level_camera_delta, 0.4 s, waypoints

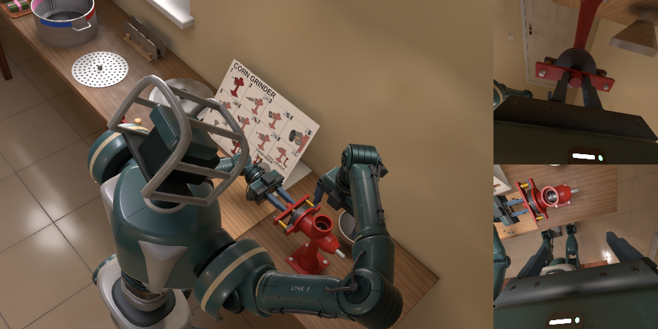R 307 946 649, 0 100 0, 66 0 -75, 110. L 245 1205 854, 67 0 -74, 74 1 67, 27. Base. Camera 2154, 8 76 64, 100 -10 0

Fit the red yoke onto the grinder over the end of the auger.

R500500500 L506499493500500500473 B500500500
